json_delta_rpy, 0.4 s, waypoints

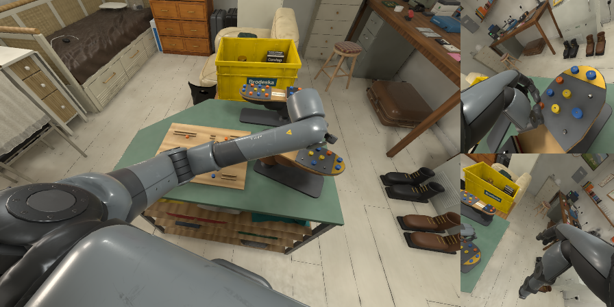R 505 -335 1282, 0 0 -100, 100 0 0, 96, tips 17 -13 122, 29 106 123, 6 107 125, -18 107 121. L 585 -78 906, 0 0 -100, -88 47 0, 0, tips 17 -34 107, 24 -53 109, 6 -44 75, -13 -40 66. Base. Head 21 53. Camera 120 27 1367, 57 22 -79, 36 -93 0

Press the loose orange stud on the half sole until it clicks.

{"right": {"position": {"x": 0.5, "y": 0.2, "z": 0.5}}, "left": {"position": {"x": 0.0, "y": 0.0, "z": -12.0}, "rotation": {"roll": 0.2, "pitch": 0.1, "yaw": 0.5}, "thumb": {"thumb_x": 0.8, "thumb_y": -3.4, "thumb_z": -1.0}, "index": {"index_x": -0.1, "index_y": 3.2, "index_z": -2.0}, "middle": {"middle_x": 0.0, "middle_y": 0.0, "middle_z": -3.0}, "ring": {"ring_x": 0.0, "ring_y": 0.0, "ring_z": -2.0}}}
